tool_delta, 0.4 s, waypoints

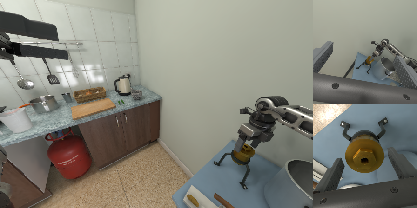R 393 381 314, 0 100 0, 97 0 23, 80. L -193 -4 230, 83 17 53, 56 -29 -78, 110. Base. Camera 556, 0 47 88, 100 0 0

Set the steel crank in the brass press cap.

R468467451504517488500 L500500500 B500500500
